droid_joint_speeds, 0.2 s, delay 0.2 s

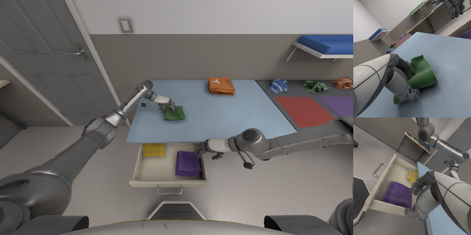R joints 71 74 -122 129 -30 -7 87, 387 -159 803, 3 13 -99, 27 95 14, 48, tips 13 19 134, 24 83 135, 6 83 135, -12 83 132. L joints 52 21 -31 61 87 -74 -65, 721 55 784, 0 -23 -97, 0 97 -23, 39, tips 14 -23 134, 25 -79 135, 6 -78 135, -11 -77 131. Torso joints 686. Base. Head 0 48. Camera 134 -1 1383, 67 0 -75, 0 -100 0

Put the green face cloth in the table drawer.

[0.00, 0.00, 0.00, 0.00, 0.00, 0.00, 0.00, 0.54, 0.000, 0.000, 0.000, 0.000, 0.000, 0.000, 0.000, 0.000, 0.000, 0.000, 0.000, 0.000, -0.01, -0.02, 0.06, -0.06, 0.07, 0.00, -0.09, 0.74, 0.002, -0.012, 0.000, 0.000, 0.013, 0.000, 0.000, 0.010, 0.000, 0.000, 0.016, 0.000, 0.000, 0.000, 0.000, 0.00, 0.00, 0.00]
